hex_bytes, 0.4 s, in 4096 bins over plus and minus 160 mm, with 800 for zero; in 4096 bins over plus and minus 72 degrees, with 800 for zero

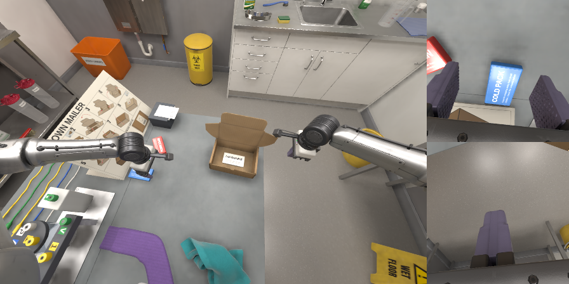R 322 544 248, 0 100 0, 24 0 97, 0. L -262 596 220, 0 100 0, -20 1 -98, 82. Base. Camera 694, 0 87 49, 100 0 0

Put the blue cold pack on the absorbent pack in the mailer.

800800800800800800FFF5C88E39838008037F1210800800800
